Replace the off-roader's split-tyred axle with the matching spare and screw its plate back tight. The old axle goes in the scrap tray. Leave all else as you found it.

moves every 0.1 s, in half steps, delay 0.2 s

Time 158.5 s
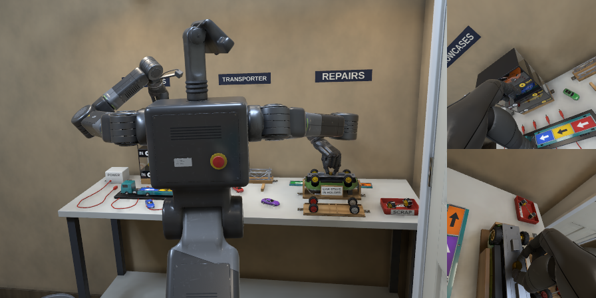C514 R604637669499600500574500432005t515533624i516561625m507545563r490542556l478542551e599577610 L435572683500600499495499400096t515512623i521394624m504394625r487393622l472396602e373566633

R498482499500472500500t500498500i500501500
R499480497500446500500t500498500i500502500
R501486498500414500500t500497500i500502500
R499494497500390500500t500496500m500500502r500498502l500499501e546474427
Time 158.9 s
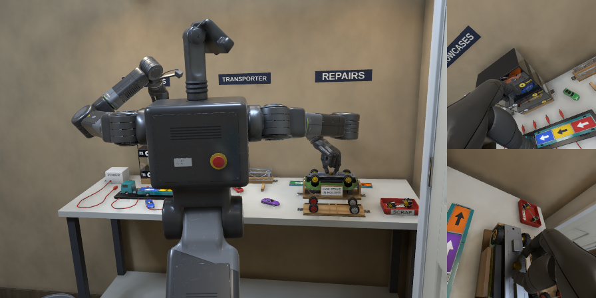C514 R604636669500600500583500444007t515531624i515563625m507545563r490542556l478542551e602575607 L435572683500600499495499400096t515512623i521394624m504394625r487393622l472396602e373566633

R499496497500380500500i500502500m500500504r500498506l501498505
R497498496502378501500m500499504l500498504
R497498496502378501500i500501500m500499507l501498504
R497498496500378500500m500500504r500500502l501498503
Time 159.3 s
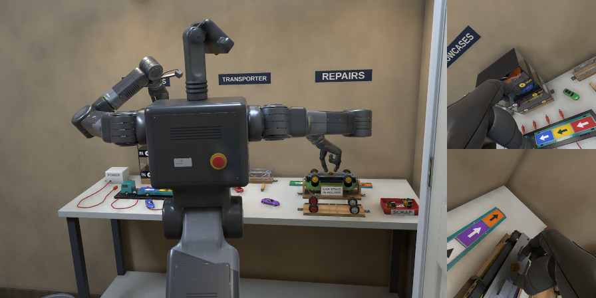C514 R604635669500600499600500503012t514528624i515565625m507545565r490540558l478541553e608572596 L435572683500600499495499400096t515512623i521394624m504394625r487393622l472396602e373566633

R499496497500378500500m500501504r500500502l501499503
R498496499502388501500m500500502r500500502
R500496500502404501500m500500502r500500502
R500496500502418501500m500500502r500500502l500500501
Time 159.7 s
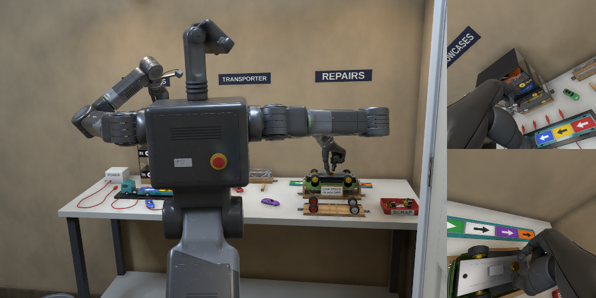C514 R604635669500600498565501576013t514527624i515566625m507544571r490540563l479538557e615567578 L435572683500600499495499400096t515512623i521394624m504394625r487393622l472396602e373566633

R502498501502424501500
R500498500502428501500r500500501l500501501
R500496500502428501500m500499501
R500496500500430500500
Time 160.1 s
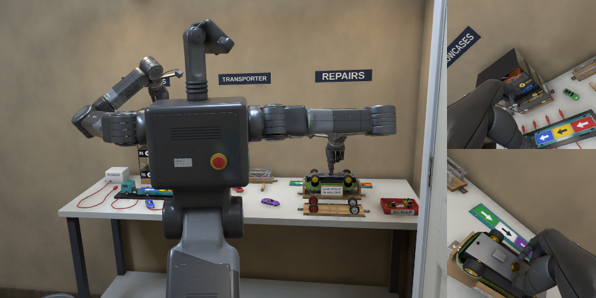C514 R604635669500600499503501600013t514527624i516566625m507544573r490540565l479538559e616565570 L435572683500600499495499400096t515512623i521394624m504394625r487393622l472396602e373566633

R500498500500426500500
R497498501500422500500e495508539
R496496500502416501500
R496494500502404501500
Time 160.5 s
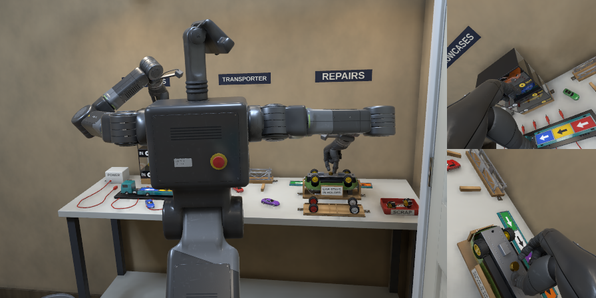C514 R604635669501600499456501590013t514527624i516566625m507543574r490540566l479539559e615566575 L436572683500600499495499400096t515512623i521394624m504394625r487393622l472396602e373566633

R496496498500390500500
R496498498500382500500
R496498500500380500500
R496500498500400500500
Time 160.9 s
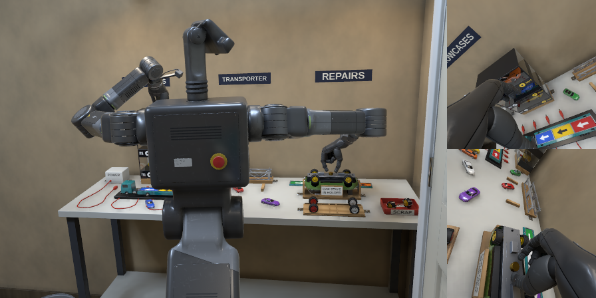C514 R604635669500600500410500543013t514527624i516566625m507543574r490540566l479539559e610571591 L435572683500600499495499400096t515512623i521394624m504394625r487393622l472396602e373566633

R496502498500430500500
R500508496499450497500
R499512497499458497500
R499508497499470497500
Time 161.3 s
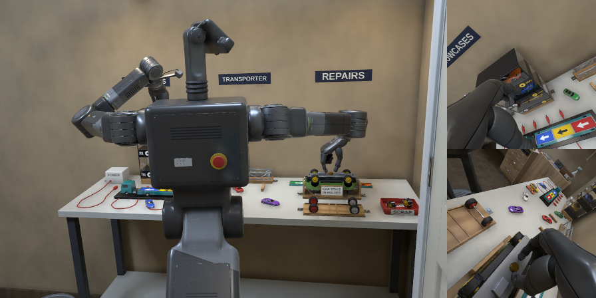C514 R604635669499600501401499487013t514527624i516566625m507543574r490540566l479539559e604574605 L435572683500600499495499400096t515512623i521394624m504394625r487393622l472396602e373566633

R498502499
hold
hold
R499498497500502500500t501501500i500499500
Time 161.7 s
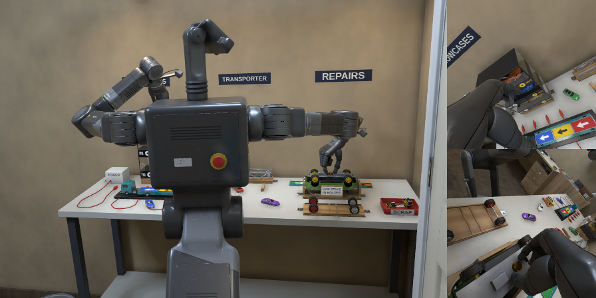C514 R604637669500600500406500467013t514527624i516566625m507543574r490540566l479539559e599575611 L435572683500600499495499400096t515512623i521394624m504394625r487393622l472396602e373566633

Rt501505500i500495500
R498498499500504500500
R496498498500508500500t500504500i500495500e506492492
R496496498500520500500t500504500i500496500
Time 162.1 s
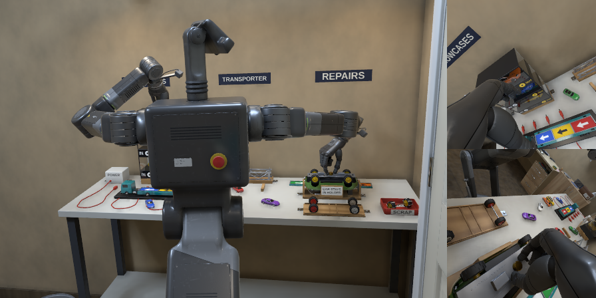C514 R604637669500600500405500468009t515530624i516564626m507543574r490540566l479539559e599575611 L435572683500600499495499400096t515512623i521394624m504394625r487393622l472396602e373566633

R499496497500538500500t500502499i500497499
R499498497500568500500t501507497i501492497m500500498r500500498l500500498
R499498497501598498500t501512496i502488496m500500497r500500497
R501496498503614499500m500500497r500500497l501500497
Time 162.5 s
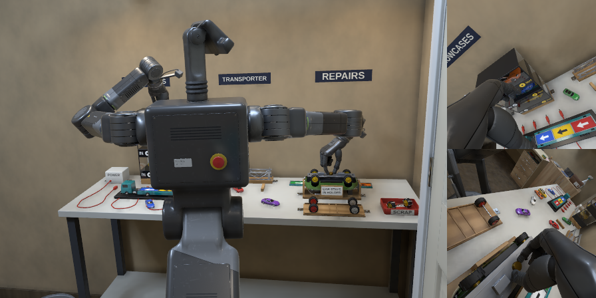C514 R604637669500600500401500486005t515532624i515561626m507543574r490540566l479539559e602574608 L435572683500600499495499400096t515512623i521394624m504394625r487393622l472396602e373567633

R501496498502618501500m500500497r500500497e546472385
R499496497502612501500t502511497m500500497r500500497l501501498
R499496497502600501500m500500497r500500497l500500498
R498498499503590499500m500500497r500500497l500500498
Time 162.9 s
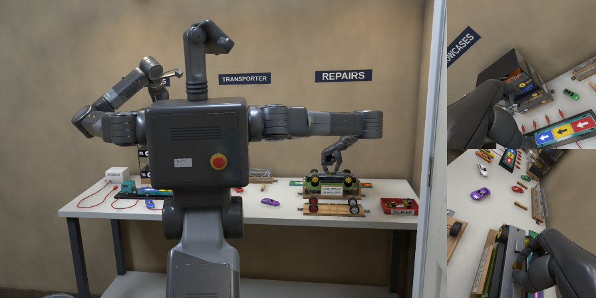C514 R604637669500600499424501564004t515533624i516561625m507543570r490540562l479540556e613569583 L436572683500600499495499400096t515512623i521394624m504394625r487393622l472396602e373566633

R498498499501580498500
R496498498500570500500m500500497r500501497l500501498
R498498499500568500500
R498498499500568500500m500500497l500501498
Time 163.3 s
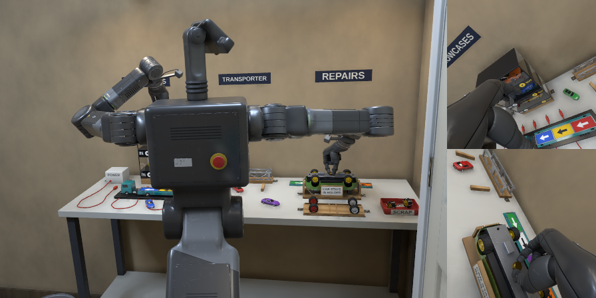C514 R604637669501600499464501593004t515533624i516560625m507543567r490540559l479540554e615566574 L435572683500600499495499400096t515512623i521394624m504394625r487393622l472396602e373566633

R498498499500568500500
R496498498500568500500m500501498r499501499l500501499
R498498499500574500500
R497498501500586500500
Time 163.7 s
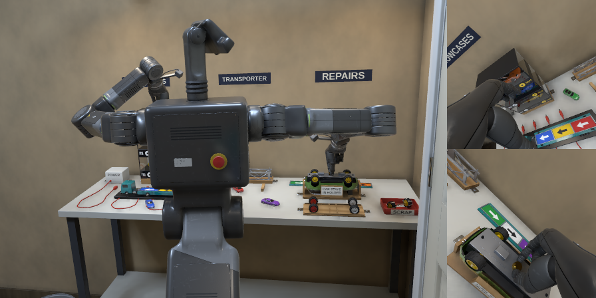C514 R604637669500600499509501600004t515533624i516560625m507544564r490541557l478541552e616565571 L436572683500600499495499400096t515512623i521394624m504394625r487393622l472396602e373566633

R499498502501598498500r500502499
R499498502501606498500e487518565
R499498502500614500500
R499498502500618500500
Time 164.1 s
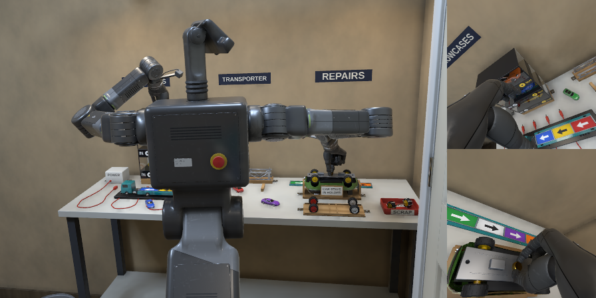C514 R604637669500600500563500578005t515532624i516560625m507545563r490542556l478542551e615567576 L435572683500600499495499400096t515512623i521394624m504394625r487393622l472396602e373566633

R498498499498622499500e464524600
R498498499498622499500
R498496499497620501500
R498496499497620501500
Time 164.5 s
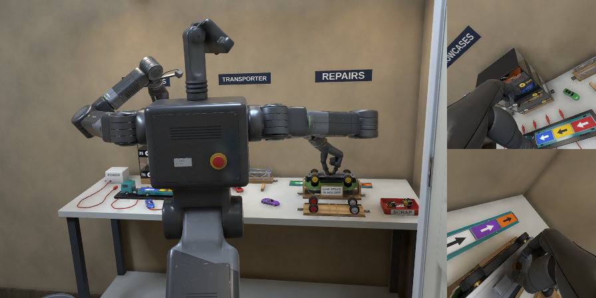C514 R604637669500600501600500509005t515532624i516560625m507545563r490543556l478542551e610572592 L435572683500600499495499400096t515512623i521394624m504394625r487393622l472396602e373566633

R498498499497614501500
R496498498497576501500t503512496
hold
hold
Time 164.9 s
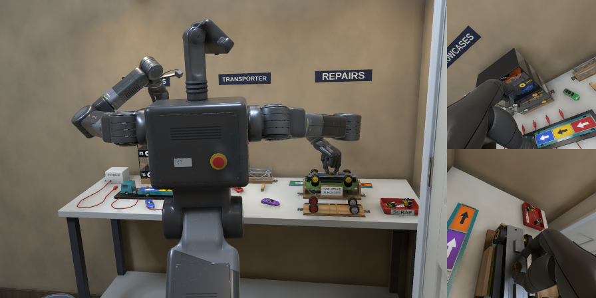C514 R604637669500600500575500434005t514532624i516560625m507545563r490543556l478542551e599578610 L435572683500600499495499400096t515512623i521394624m504394625r487393622l472396602e373566633

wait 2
Rt502506498i501495498
Rt499500500i500499500
Rt500499500i500501500
Rt500498500i500501500
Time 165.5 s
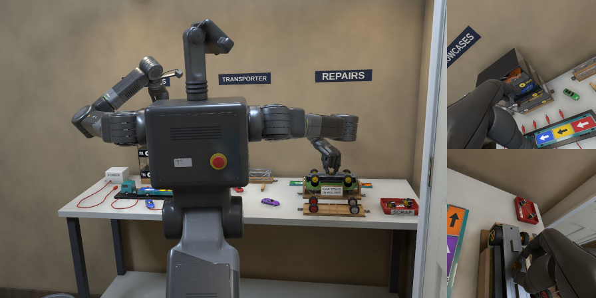C514 R604637669500600500574500432006t515532624i516561625m507545563r490543556l478542551e599578610 L435572683500600499495499400096t515512623i521394624m504394625r487393622l472396602e373566633

Ri500502500
Rt500497500i499503500
Ri499504500
hold
Ri500503500
hold
R499492497e502490501
R499482497
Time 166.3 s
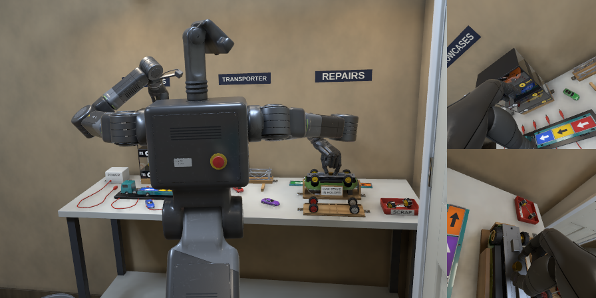C514 R604637669499600500574500432012t515528624i515566625m507545563r490543556l478542551e599578610 L435572683500600499495499400096t515512623i521394624m504394625r487393622l472396602e373566633

R498470499m500499503r500499502l500499501
R498464499m500499506r500496503l500500503e504476502
R498470499t500499500m499498507r500499505l500499504e504474502
R499482497m499500506r500499504e503484499
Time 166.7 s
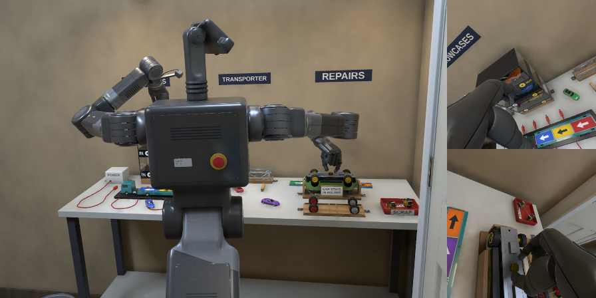C514 R604633669500600500574500432012t515528624i515567625m507543566r490541557l478541552e600575610 L435572683500600499495499400096t515512623i521394624m504394625r487393622l472396602e373566633

Rm500500505r500501505l501498504e501498498
Rm500501504
Rr500501503l501499503
R498498499r500500502l500500501
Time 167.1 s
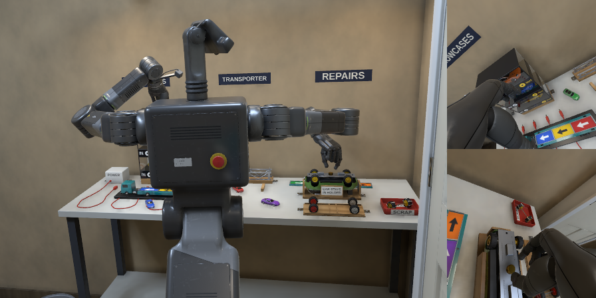C514 R604631669499600500574500432013t514527624i515567625m506543572r490541563l478540557e600573610 L435572683500600499495499400096t515512623i521394624m504394625r487393622l472396602e373566633

Rt500496501i500505501m500500504r500499501
Rt500484503i500518503m499505523
Rt500471502i505530501m498528544r500499501
Rt501467498i505529498m498553544l501500501
Rt501477496i506520496m499555526r500500501
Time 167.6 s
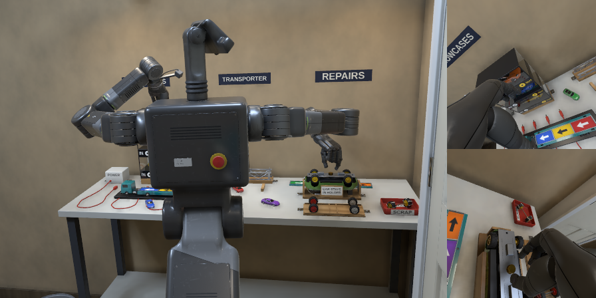C514 R604631669499600500574500432022t514522625i515575627m507543582r490540565l478539558e600573610 L435572683500600499495499400096t515512623i521394624m504394625r487393622l472396602e373566633

Ri505509497m503533506
Rm502516500
hold
Rt500499500
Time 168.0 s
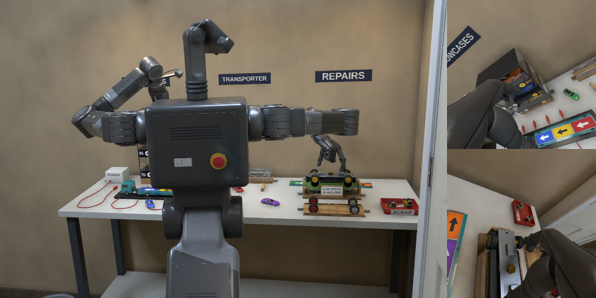C514 R604631669499600500574500432096t515490623i522604625m505600626r490540566l479539559e600573610 L435572683500600499495499400096t515512623i521394624m504394625r487393622l472396602e373566633

Rt500502501i500499501m501500500
R498496499500484500500t500511502i500489502m500494500
R498496499500458500500t500513501i500484501m500488499
R499496497501428498500t500511500m500489499
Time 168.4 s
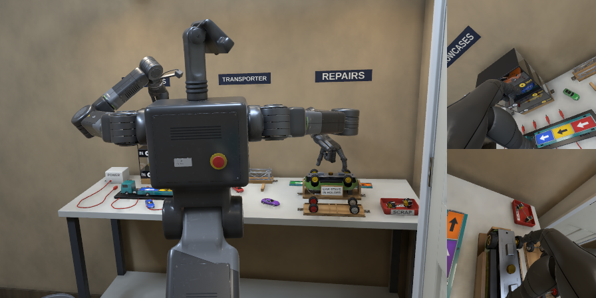C514 R604631669499600500574500432096t515488623i524606624m506606626r490540566l479539559e600573610 L435572683500600499495499400096t515512623i521394624m504394625r487393622l472396602e373566633

R499498497503406499500t500509500i500491500m500489500e539480441
R499498497502396501500t500512500i500489500m500487501
R497498496500394500500t500513500i500488500m500488500
R497496496500392500500t500511500i500489500m500488500
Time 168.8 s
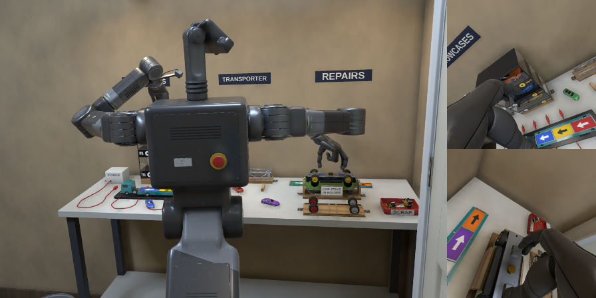C514 R604631669500600500597500478070t515504625i524587626m506591625r490540566l479539559e607570600 L435572683500600499495499400096t515512623i521394624m504394625r487393622l472396602e373567633

R499498497500392500500t500510500i500488500m500488500
R499496497500392500500t500509500i500488500m500488500
R498496499500390500500t500509500i500494500m500488500
R498496499502396501500t500508500i500496500m500495500
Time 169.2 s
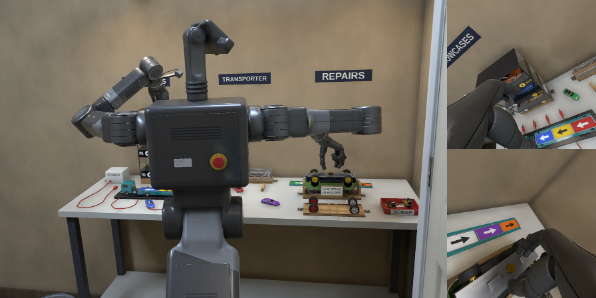C514 R604631669500600499591500541043t515517625i524574626m506577625r490540566l479539559e612568587 L435572683500600499495499400096t515512623i521394624m504394625r487393622l472396602e373566633

R498496499502406501500t500504500i500498500m500496500
R501498498502414501500t500501500
R501498498502420501500t500505499i500496499m500496499r500500499l500500499
R500496500502426501500t500502500i500499500m500499500r499500500l500500501
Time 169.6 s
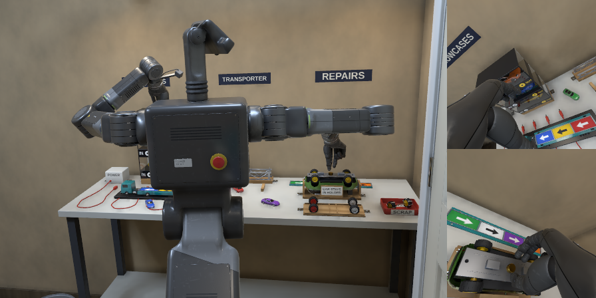C514 R604631669500600499542501591025t515527625i524566626m506567625r490540566l479539559e615565573 L436572683500600499495499400096t515512623i521394624m504394625r487393622l472396602e373567633

R500496500500428500500r499500500
R499496502500428500500r500500501l500500501
R497498501500428500500i500501500
R497496501502432501500
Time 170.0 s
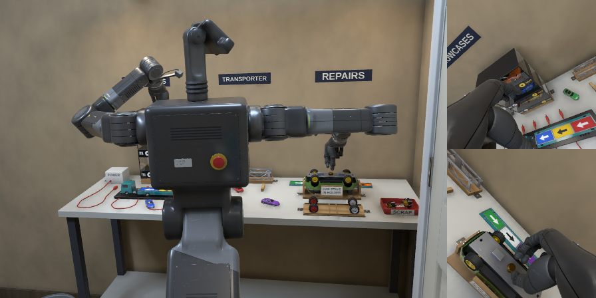C514 R604631668500600499491501600020t515529625i524564625m506565625r490540566l479539560e616564570 L436572683500600499495499400096t515512623i521394624m504394625r487393622l472396602e373567633

R496496500502454501500r500500499e499500521
hold
hold
hold
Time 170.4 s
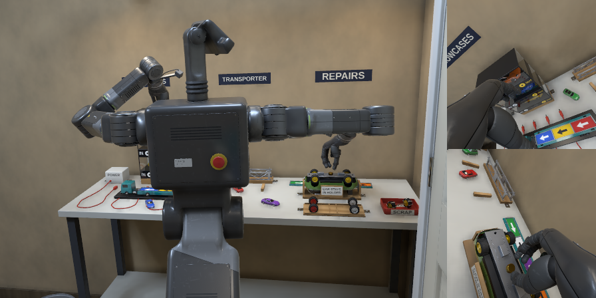C514 R604631669500600500451500587021t515529625i524565625m506565625r490540567l479539560e615565574 L436572683500600499495499400096t515512623i521394624m504394625r487393622l472396602e373566633

hold
R498500499
R500512500
R500522500
R498528499
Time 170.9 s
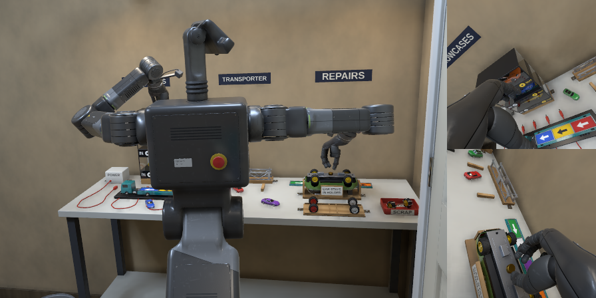C514 R604631669500600500450500587021t515529625i524565625m506565625r490540566l479539560e615565574 L435572683500600499495499400096t515512623i521394624m504394625r487393622l472396602e373566633

R498524499
R499516497
hold
hold
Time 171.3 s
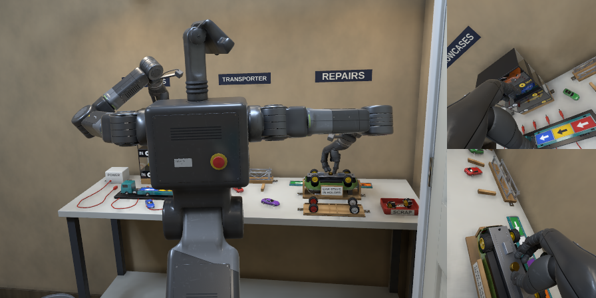C514 R604636669500600500450500587021t515529625i524565625m506565625r490540566l479539560e615566576 L436572683500600499495499400096t515512623i521394624m504394625r487393622l472396602e373566633

hold
Rt500506500i500495500m500495500
hold
R498498499500502500500t500506500i500494500m500495500
R498498499500504500500t500501500i500494500m500495500
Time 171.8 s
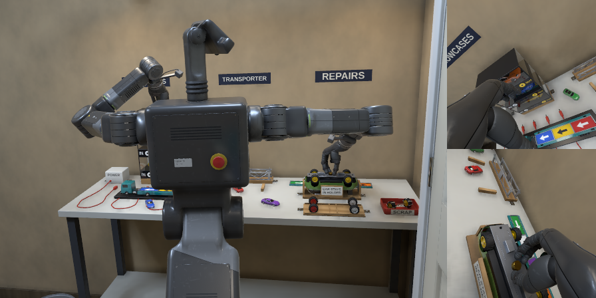C514 R604637669500600500450500587016t515531625i524563626m506562626r490540566l479539560e615566576 L435572683500600499495499400096t515512623i521394624m504394625r487393622l472396602e373566633

R498498499500510500500t500509497i499496498m500497498l500500499
R498498499500518500500t501518494i498493497m500494497r500500497l500500497
R498498499500528500500t502523491i498491496m499493496l501500497
R497498501500540500500t503522491i498490496m499492496r500500497
